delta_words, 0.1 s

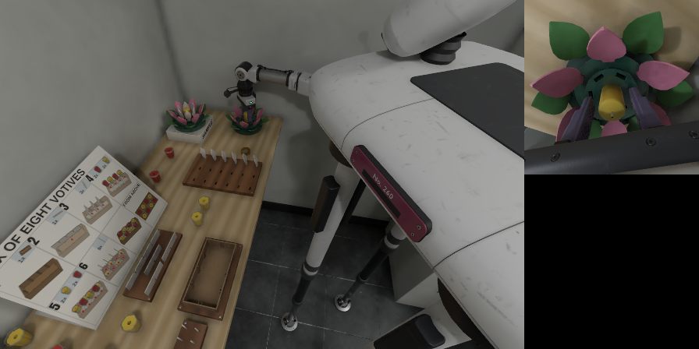R -77 708 1037, 0 100 1, -46 0 89, 50. Base. Camera 768, 0 74 67, 100 0 0

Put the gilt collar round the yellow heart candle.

R up 11 B500500500
